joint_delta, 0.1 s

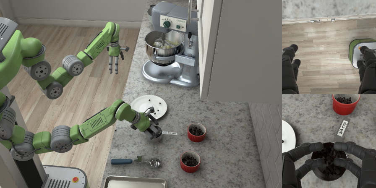R joints -16 18 64 41 35 -97 112, 715 10 50, 61 28 -74, 42 -91 0, 19, tips 19 -18 131, 18 17 130, -18 17 130, -18 -18 130. L joints 47 14 91 15 109 162 146, 417 550 32, 3 1 -100, -9 -100 -2, 126, tips 18 74 147, 18 -74 147, -18 -74 147, -18 74 147. Torso joints 577. Camera 793 -962 1136, -11 74 -66, 99 12 -3

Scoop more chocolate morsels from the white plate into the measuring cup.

R500500500500500500500501t500500500i500500500m500500500r500500500
